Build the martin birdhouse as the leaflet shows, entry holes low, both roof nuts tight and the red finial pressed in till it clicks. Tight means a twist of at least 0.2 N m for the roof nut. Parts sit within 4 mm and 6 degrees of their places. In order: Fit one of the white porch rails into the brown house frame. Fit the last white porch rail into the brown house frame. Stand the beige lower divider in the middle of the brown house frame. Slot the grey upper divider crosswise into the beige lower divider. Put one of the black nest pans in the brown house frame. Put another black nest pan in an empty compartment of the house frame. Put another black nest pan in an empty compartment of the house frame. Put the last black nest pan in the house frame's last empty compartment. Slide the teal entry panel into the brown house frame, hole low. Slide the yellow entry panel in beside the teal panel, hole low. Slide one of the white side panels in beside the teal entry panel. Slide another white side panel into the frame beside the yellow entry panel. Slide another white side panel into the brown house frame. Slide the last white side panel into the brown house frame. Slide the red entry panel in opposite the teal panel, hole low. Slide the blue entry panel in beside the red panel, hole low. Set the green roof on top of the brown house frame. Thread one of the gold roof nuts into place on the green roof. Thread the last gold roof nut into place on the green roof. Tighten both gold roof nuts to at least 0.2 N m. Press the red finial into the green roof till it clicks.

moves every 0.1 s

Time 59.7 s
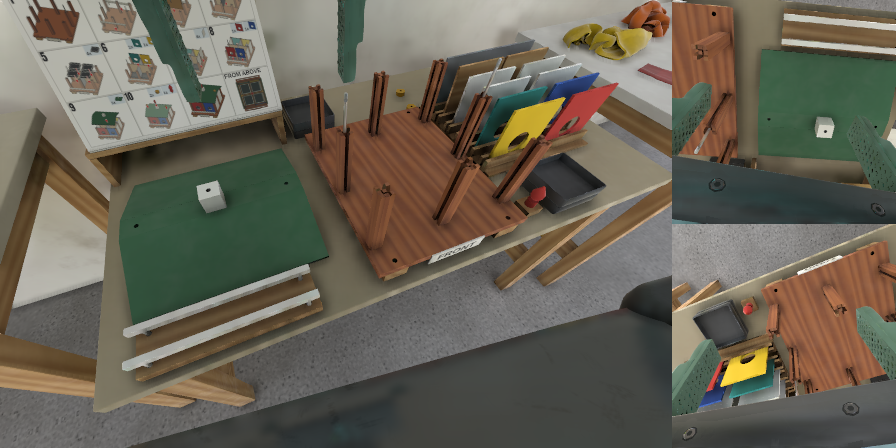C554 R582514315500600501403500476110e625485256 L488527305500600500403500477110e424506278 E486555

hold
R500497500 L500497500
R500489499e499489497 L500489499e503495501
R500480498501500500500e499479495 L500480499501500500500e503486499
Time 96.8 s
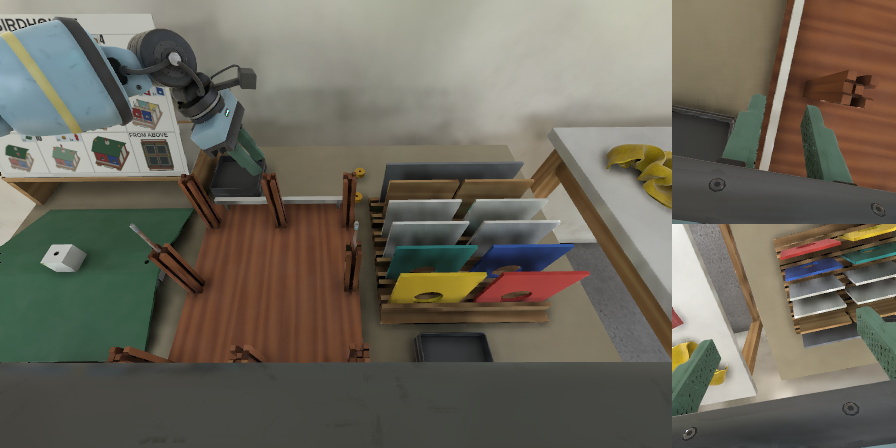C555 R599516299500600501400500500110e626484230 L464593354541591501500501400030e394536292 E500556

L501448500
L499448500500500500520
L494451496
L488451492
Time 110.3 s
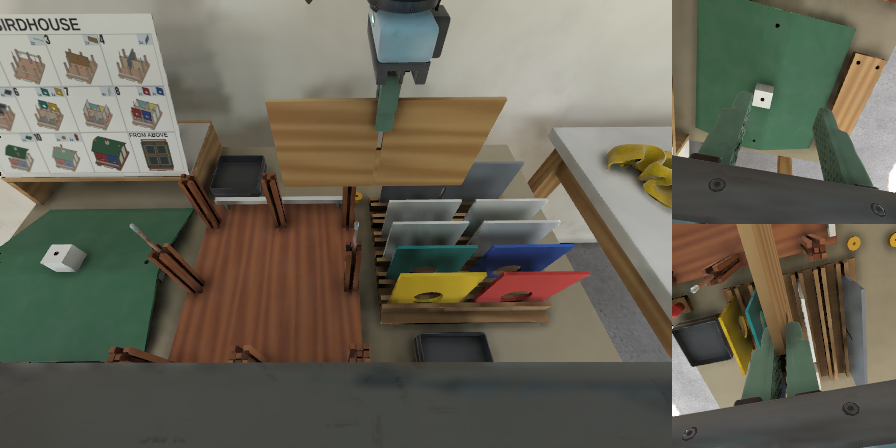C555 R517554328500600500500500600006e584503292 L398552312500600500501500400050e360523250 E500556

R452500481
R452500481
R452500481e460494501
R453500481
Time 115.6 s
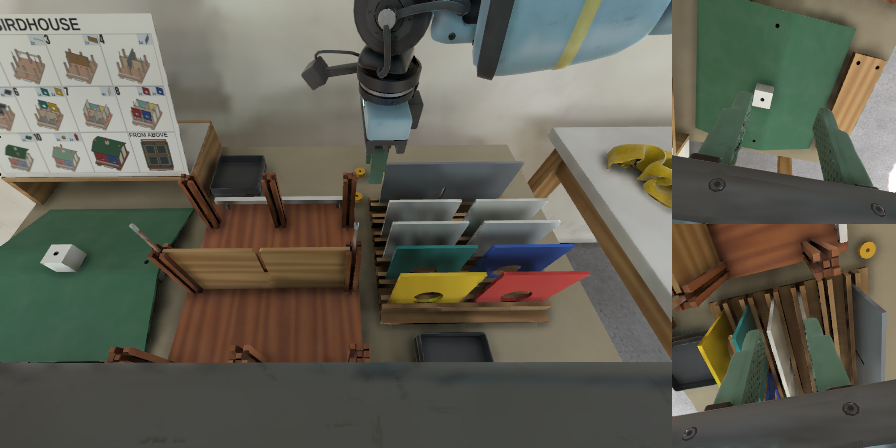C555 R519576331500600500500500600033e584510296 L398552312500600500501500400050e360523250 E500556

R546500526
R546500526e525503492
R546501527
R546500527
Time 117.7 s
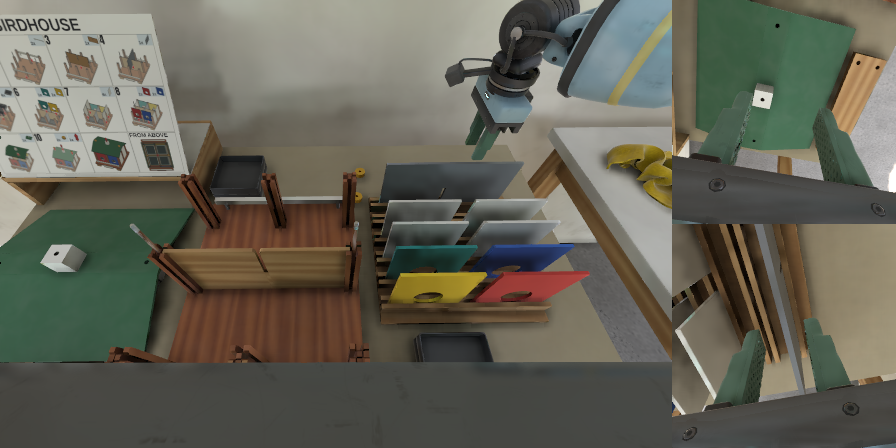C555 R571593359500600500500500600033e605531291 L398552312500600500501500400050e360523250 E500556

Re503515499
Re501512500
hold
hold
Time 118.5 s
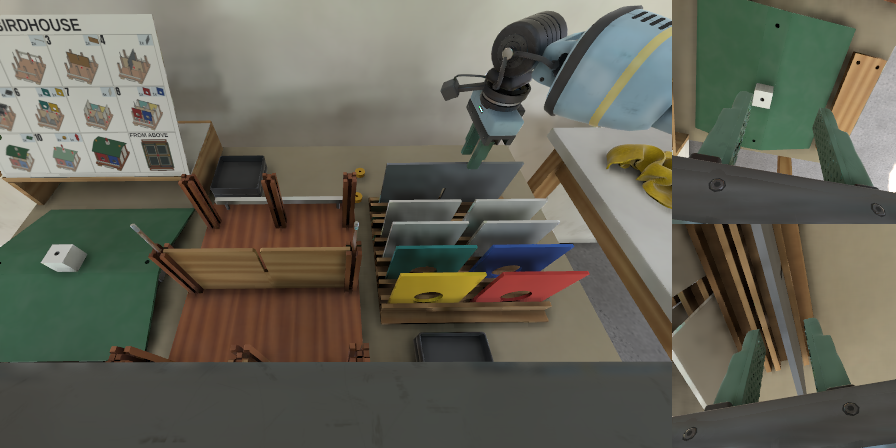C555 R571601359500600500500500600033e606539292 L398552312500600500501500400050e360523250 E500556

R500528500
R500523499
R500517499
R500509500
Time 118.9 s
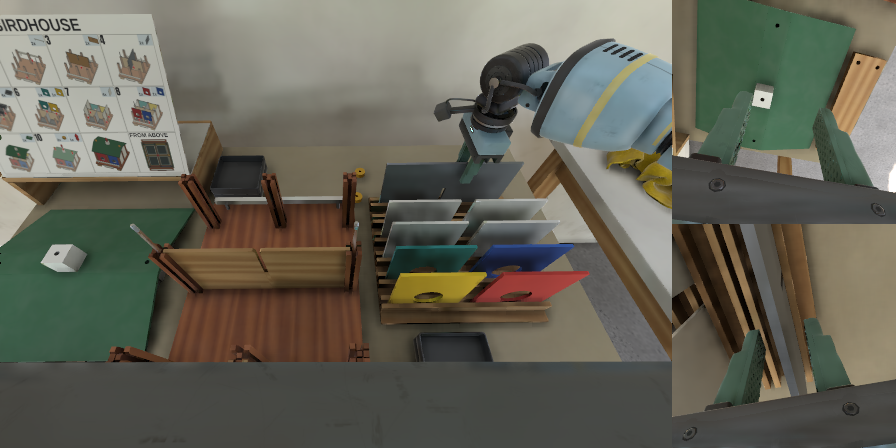C555 R571610359500600500500500600033e605544292 L398552312500600500501500400050e360523250 E500556

hold
hold
R500500500500500501467
hold
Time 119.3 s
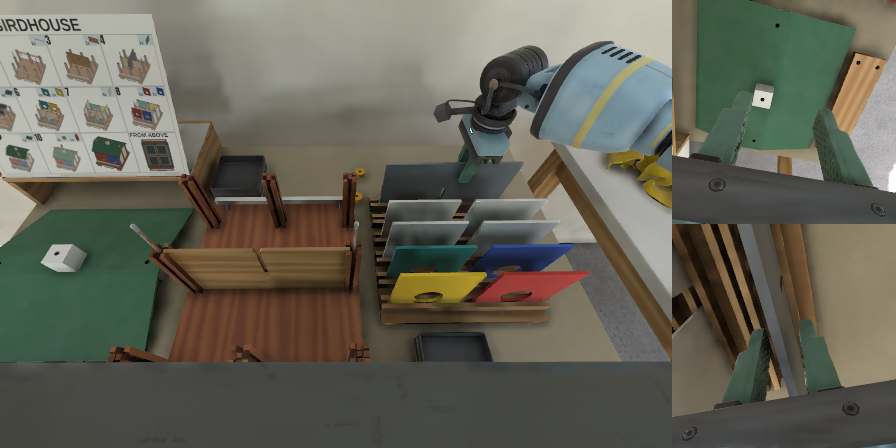C555 R571610359500600500500500600025e605544292 L398552312500600500501500400050e360523250 E500556

hold
hold
hold
hold
R500497500
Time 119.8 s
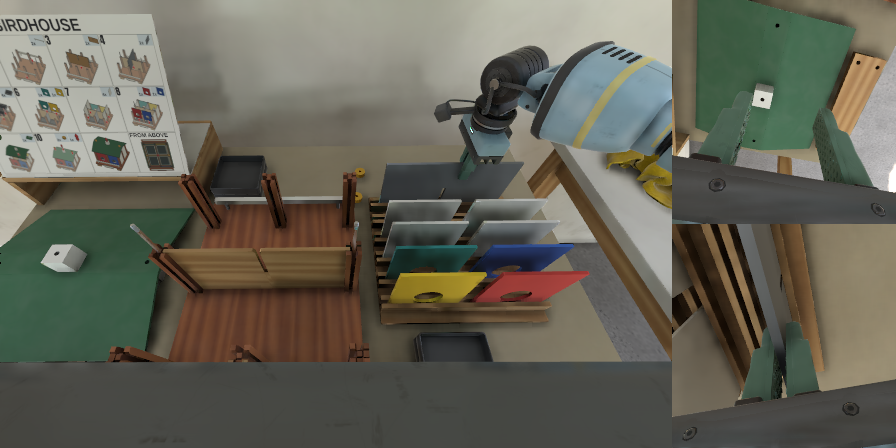C555 R571610359500600500500500600006e605544292 L398552312500600500501500400050e360523250 E500556

R500485500
R500470500
R500457500
R500451500
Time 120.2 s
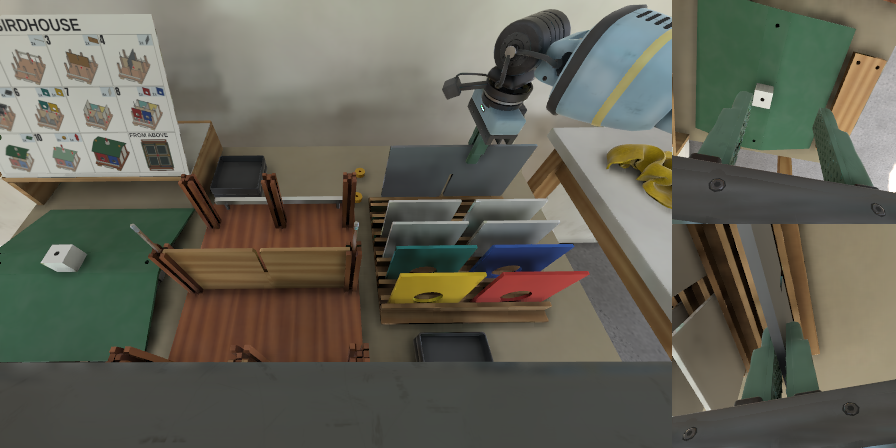C555 R571595359499600500500500600006e606539291 L398552312500600500501500400050e360523250 E500556

R500447500
R500447500
R500446501
R499447500
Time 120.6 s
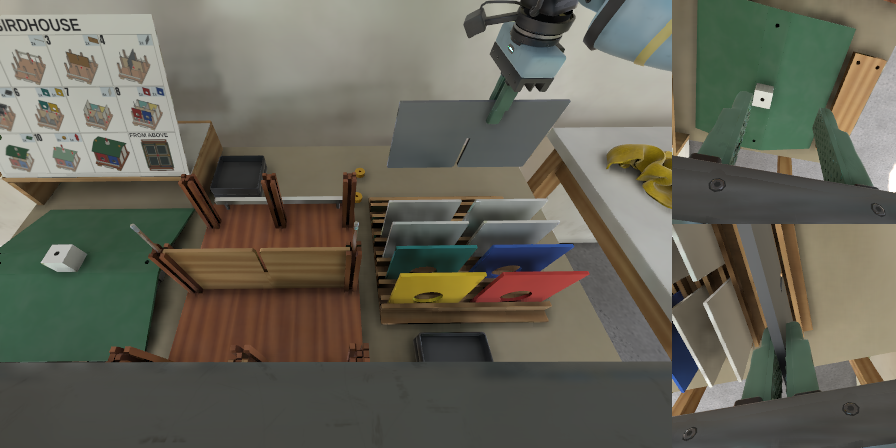C555 R571572359499600500500500600006e605529291 L398552312500600500501500400050e360523250 E500556

R497447499500500499500
R494448496e489472500 Le500501500
R486450491
R479455487500501500500
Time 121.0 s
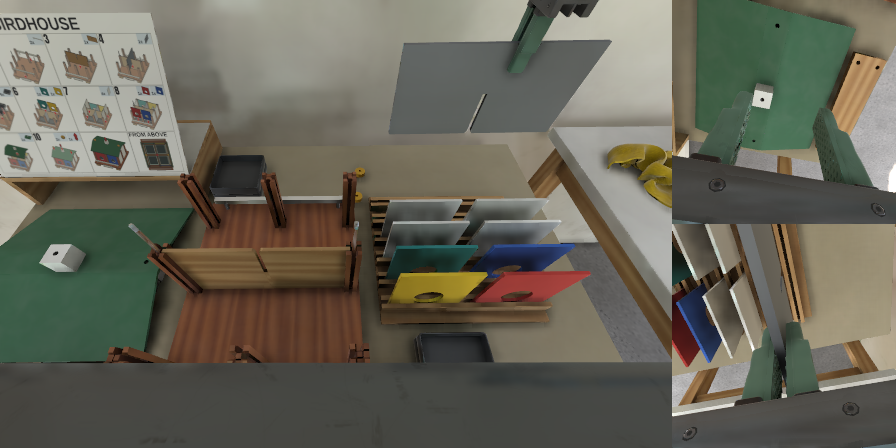C555 R568551357500600500500500600006e601517291 L398552312500600500501500400050e360523249 E500556

R475467485500506500500e490476497
R475479484500511500500e493479496
R475487484500515500500e495487497
R475492485500517501500e495491499
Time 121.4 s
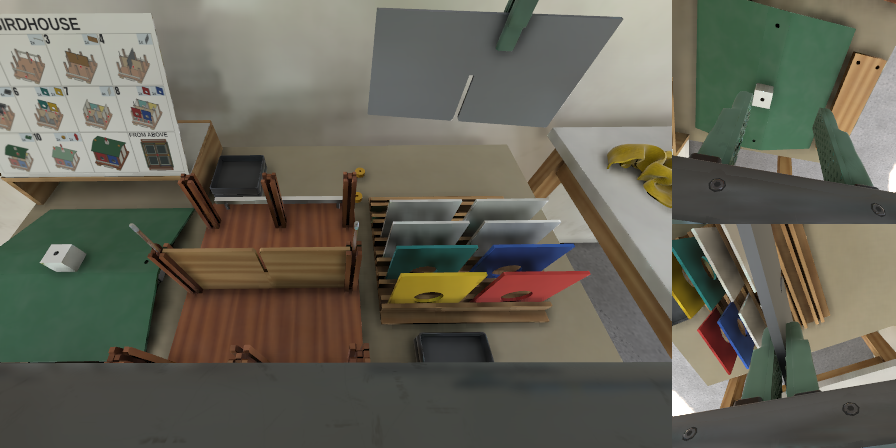C555 R557541350500600500515500599006e598509290 L398552312500600500501500400050e360523250 E500556

R473495484500518501500
R471497481500519501500
R466498478500519500500
R461499476500518500500
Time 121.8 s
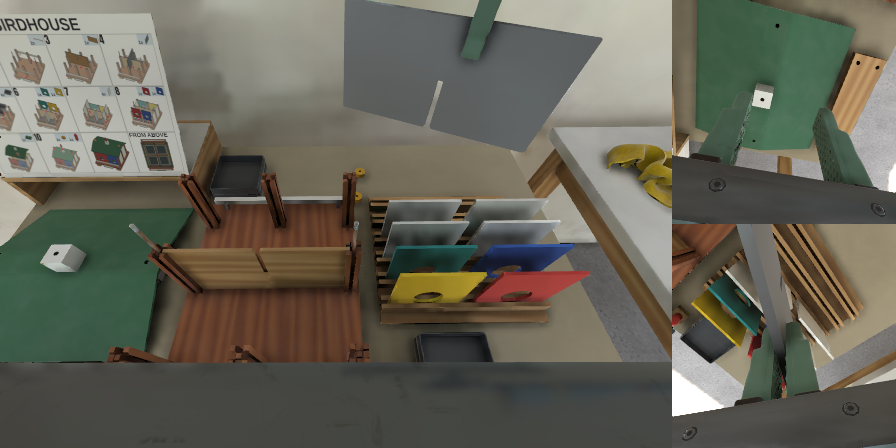C555 R544539342500600500543500590006e595506290 L398552312500600500501500400050e360523250 E500556

R459500475500518501500
R459499474500518501500
R460499474499518500500
R460500475500519500500e479488501
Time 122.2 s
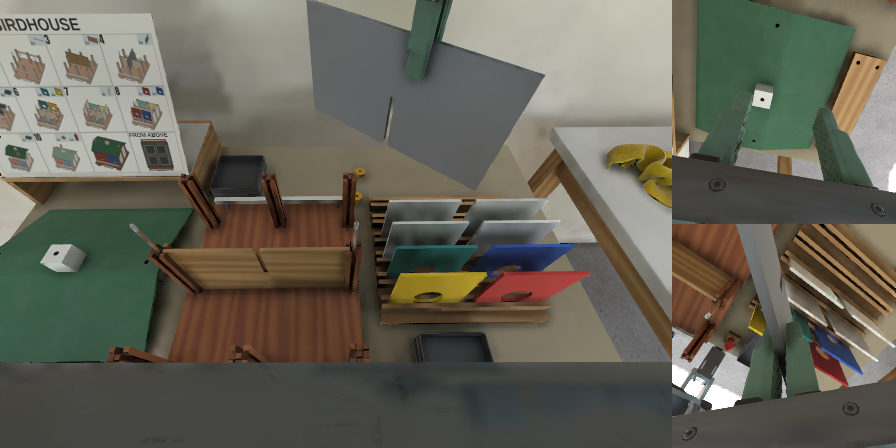C555 R523539330500600500568500573006e587502291 L398552312499600500501500400050e360523250 E500556

R460500475500519501500e478487500
R460499474500518501500e476488500
R459500474500518500500e473490500
R460499475500518500500e471488498
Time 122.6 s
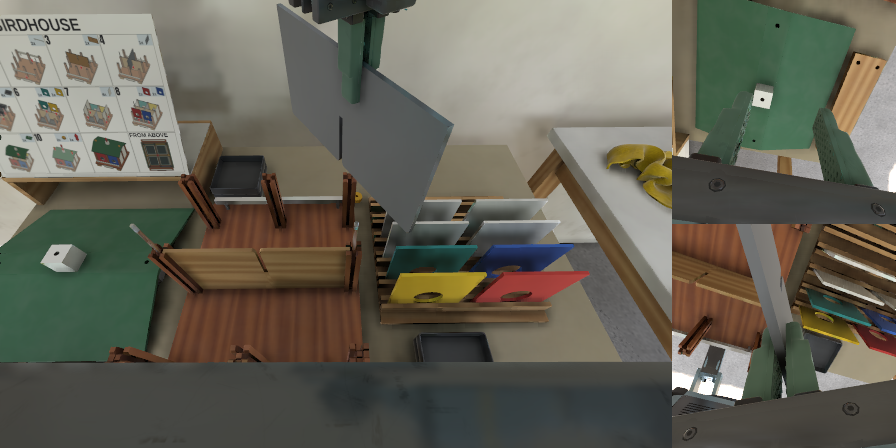C555 R505539319500600500586500551006e576497291 L398552312499600500501500400050e360523250 E500556

R459500474500519501500e470492499
R461499475500519501500e470494499
R467500479500518500500
R474500484500518500500
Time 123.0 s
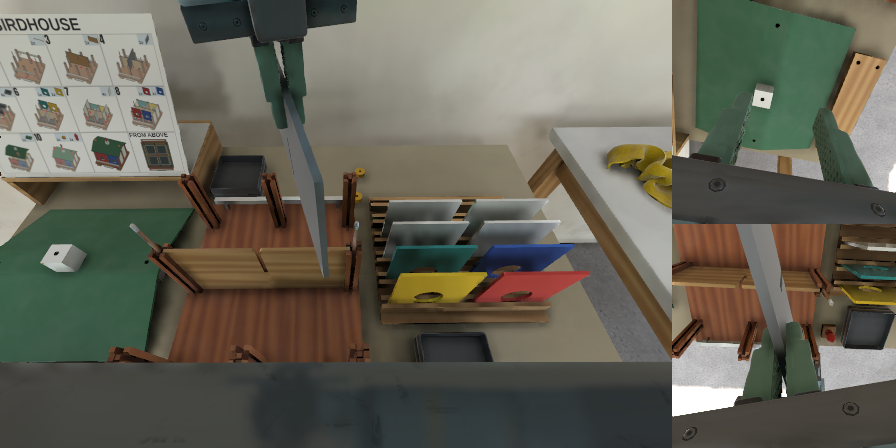C555 R489539309501600500597499524006e563493290 L398552312500600500501500400050e360523250 E500556

R482501488500518501500
R485501491500517501500
R479507487500513500500
R471514482500507500500
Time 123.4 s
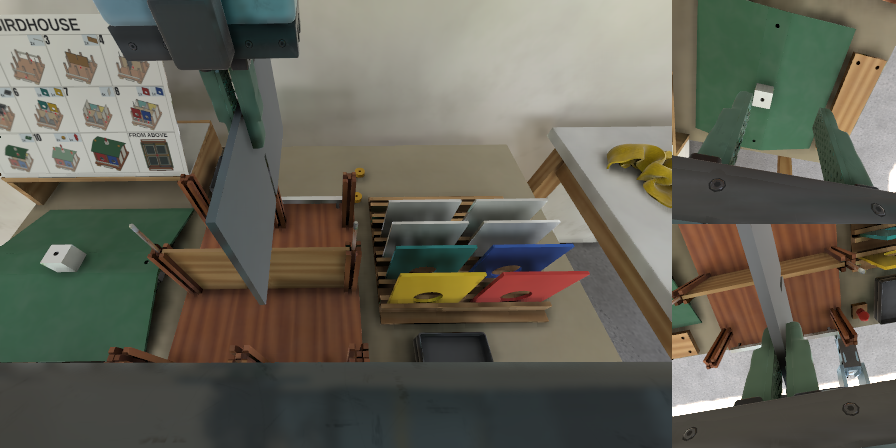C555 R480542303500600500600500502006e556491288 L398552312499600500501500400050e360523249 E500556

R472526482500503500500
R478535485
R487537491
R495531497
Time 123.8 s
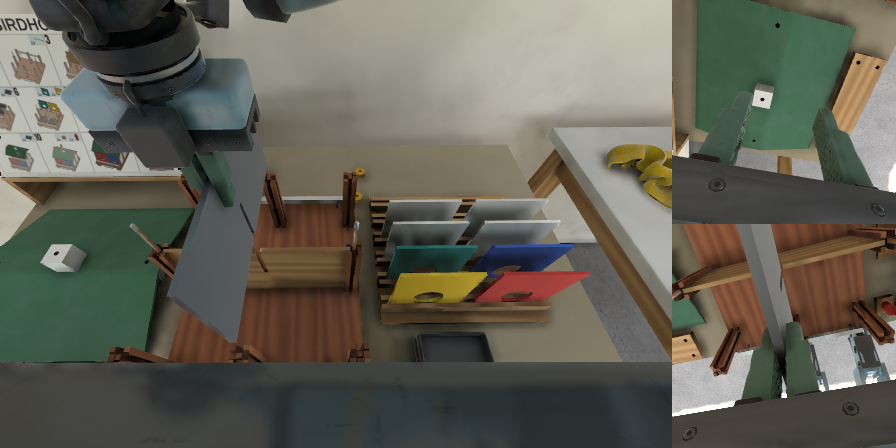C555 R471556298500600500600500500006e547496290 L398552312500600500501500400050e360523250 E500556

R499517499
R500505500
hold
hold
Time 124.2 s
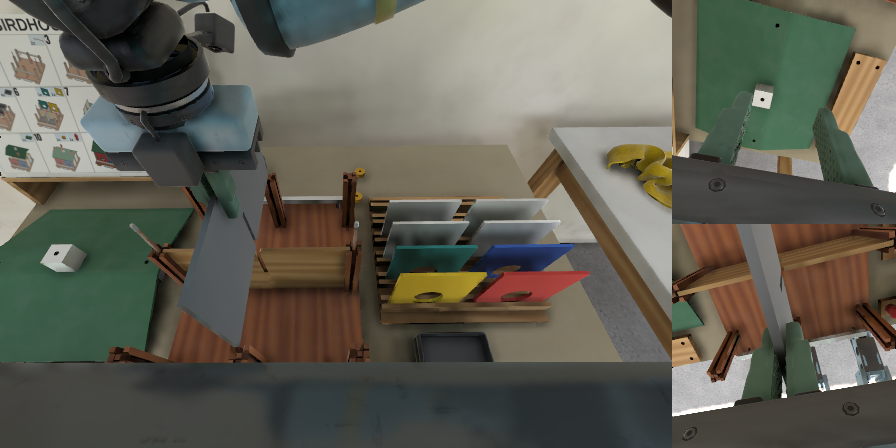C555 R471559298500600500600500500006e547497291 L398552312500600500501500400050e360523250 E500556

R500505500
R499510500
R499510500
R500507500501500500500
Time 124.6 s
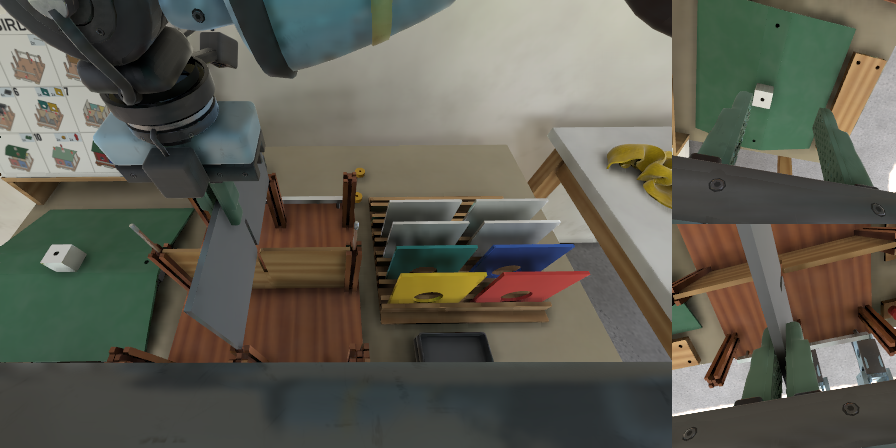C555 R471563298500600500600500500006e546499291 L398552312500600500501500400050e360523249 E500556

R500507499
R500508500
R500514500
R500522500
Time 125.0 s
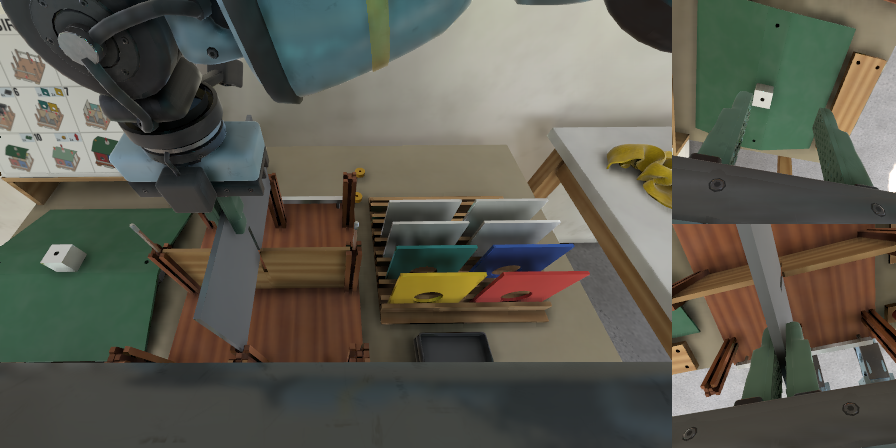C555 R471569298500600501600500500006e546500292 L398552312500600500501500400050e360523250 E500556

R500531499e496510504
R500537500
R500541499
R500541500
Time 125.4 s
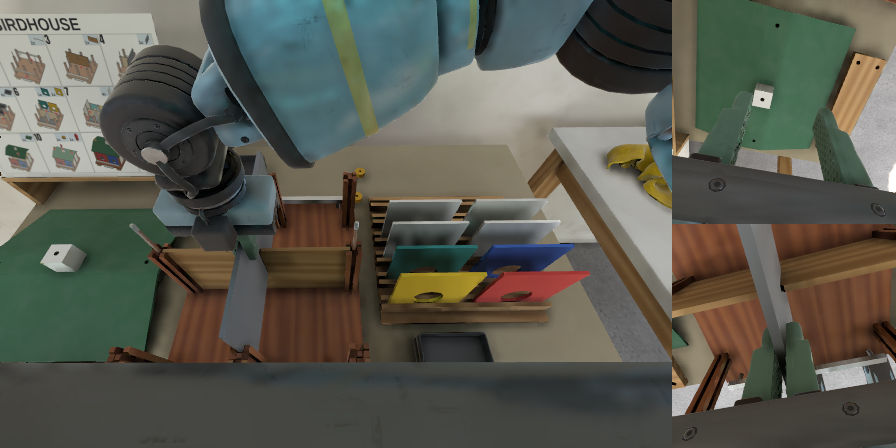C555 R471584298500600501600500500006e544507295 L398552312500600500501500400050e360523250 E500556

R500538500
R500535499
R500528499
R500519500
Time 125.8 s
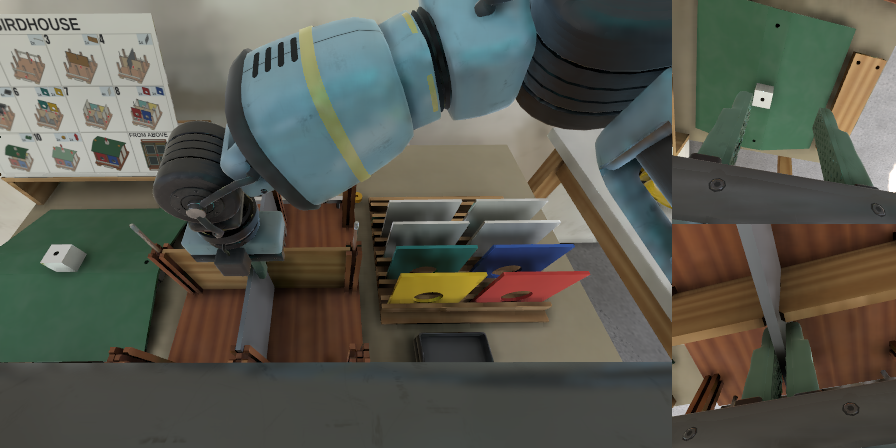C555 R471599298500600501600500500006e541515297 L398552312500600500501500400050e360523249 E500556

R500509500
hold
hold
R500500499500500500524
hold
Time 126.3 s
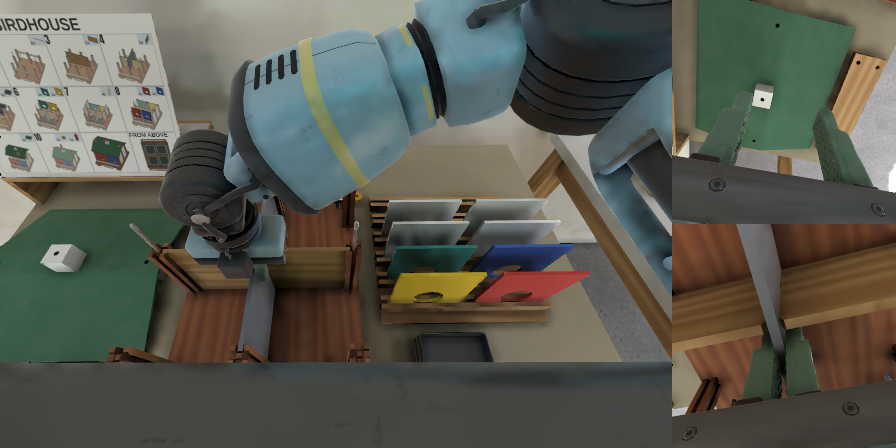C555 R471601298500600501600500500011e541516297 L398552312500600500501500400050e360523249 E500556

hold
hold
R500493501
R500480501
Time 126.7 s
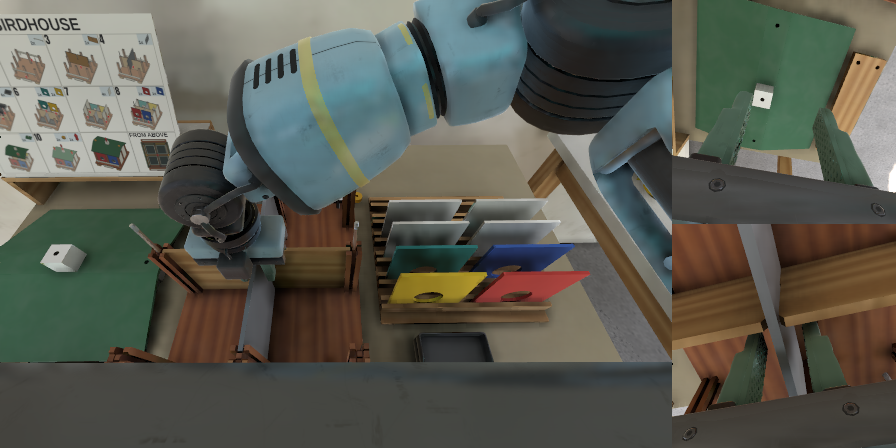C555 R471600298500600501600500500030e541515297 L398552312500600500501500400050e360523249 E500556

R500468500
R500459500
R501454501499500500496
R501452501
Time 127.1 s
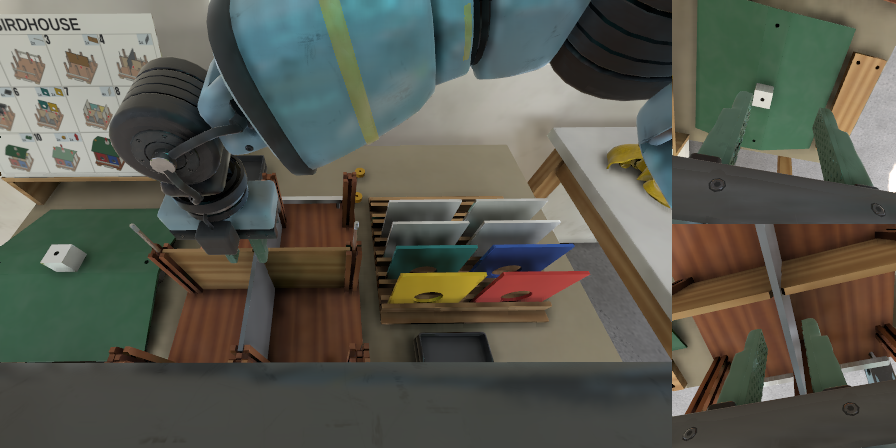C555 R471583298500600501600500500030e544507295 L398552312500600500501500400050e360523250 E500556

R500470500500500500500
R499502500e498497498
R499525500
R500531500
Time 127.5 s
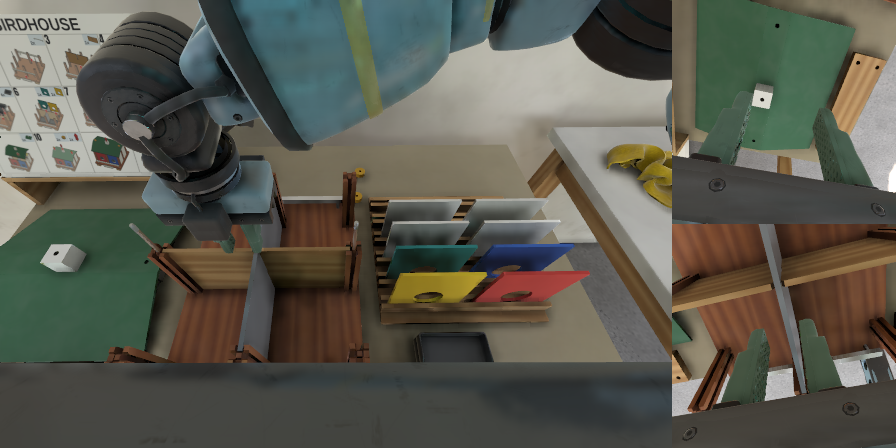C555 R471580298500600501600500500026e544505294 L398552312500600500501500400050e360523250 E500556

R500523500
R500510500
hold
hold
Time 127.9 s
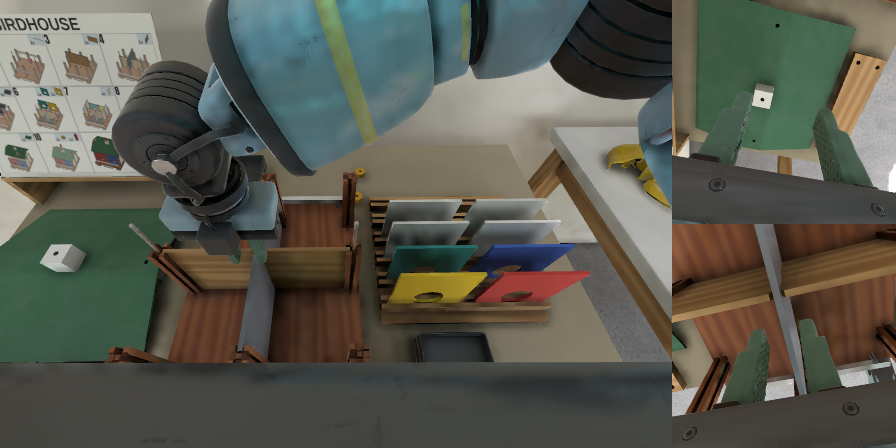C555 R471586298500600501600500500026e543508295 L398552312500600500501500400050e360523249 E500556

B500500503
B501501512
B501502525
B502502538
